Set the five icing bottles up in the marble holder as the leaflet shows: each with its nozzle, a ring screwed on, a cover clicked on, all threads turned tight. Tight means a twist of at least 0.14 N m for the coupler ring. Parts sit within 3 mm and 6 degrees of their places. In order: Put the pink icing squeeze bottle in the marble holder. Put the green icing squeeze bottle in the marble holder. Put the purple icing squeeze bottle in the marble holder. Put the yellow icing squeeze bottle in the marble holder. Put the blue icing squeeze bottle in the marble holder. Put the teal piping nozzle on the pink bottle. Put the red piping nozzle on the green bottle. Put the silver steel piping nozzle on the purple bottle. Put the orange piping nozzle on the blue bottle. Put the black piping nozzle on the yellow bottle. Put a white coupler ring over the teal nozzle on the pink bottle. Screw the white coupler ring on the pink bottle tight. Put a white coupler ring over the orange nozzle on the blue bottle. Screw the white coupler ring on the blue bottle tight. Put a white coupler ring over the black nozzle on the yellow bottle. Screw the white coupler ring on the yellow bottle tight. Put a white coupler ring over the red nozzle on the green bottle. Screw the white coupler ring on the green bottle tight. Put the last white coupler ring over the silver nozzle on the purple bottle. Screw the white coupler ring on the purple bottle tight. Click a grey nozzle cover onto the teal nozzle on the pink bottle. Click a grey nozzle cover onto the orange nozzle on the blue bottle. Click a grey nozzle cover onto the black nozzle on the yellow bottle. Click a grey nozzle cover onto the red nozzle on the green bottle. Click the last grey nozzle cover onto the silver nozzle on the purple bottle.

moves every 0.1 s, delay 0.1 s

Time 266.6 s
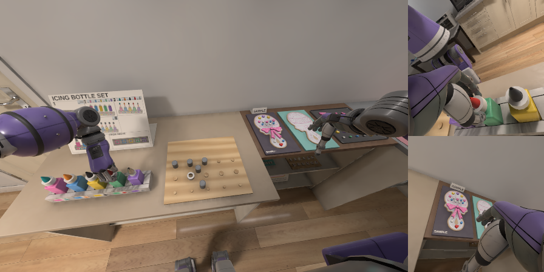C548 R599591330500600500535500594096t515488623i521606624m504606625r487607622e626534239 L410622313501600500463500593026t515475625i524433625m506433625r490458556e392544273

L500500500500510501500t502485496r500499500
hold
hold
L499500500500499500500t501488497i499505499m500506498
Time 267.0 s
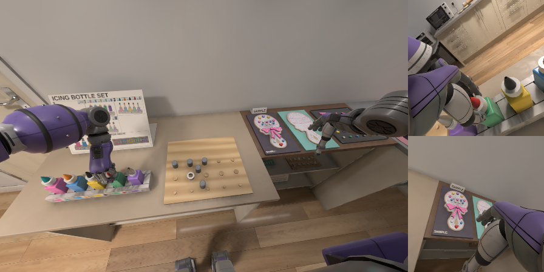C548 R599591330500600500535500594096t515488623i521606624m504606625r487607622e626534239 L410622313501600500484500599026t515474624i524433625m506433625r490457556e393544275

L499500500500496500500t500496499i500502499m500502499
L500500500500490500500t500501500i500499500m500499500e499498499
L500500500500481500500t500501500
L500500500500465500500t500501500i500498500m500498500
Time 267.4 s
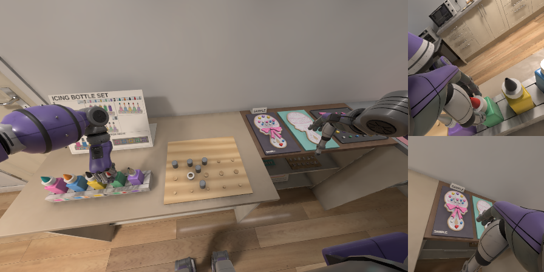C548 R599591330500600500535500594096t515488623i521606624m504606625r487607622e626534240 L410622313500600500477500597028t515476624i524432625m506432625r490457556e393543275

L500501499500451500500t501502500i500497500m500498500
L499500500500445500500t501505500i500495500m500494500r500501501e480500471
L499500500500443500500r500502504
L500500500500442499500t500502500r500503507
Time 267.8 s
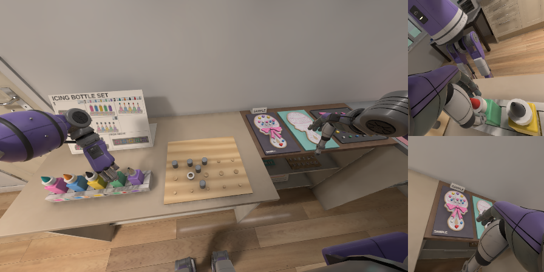C548 R599591330500600500535500594096t515488623i521606624m504606625r487607622e626534240 L410622313500600500426500567034t515478625i524429625m506429626r490457556e388544268

L500500500501443499500r500502507e478492455
L500499500501443500500r500501505
L500499500501443500500r500500503
L500500499501448499500r500500502
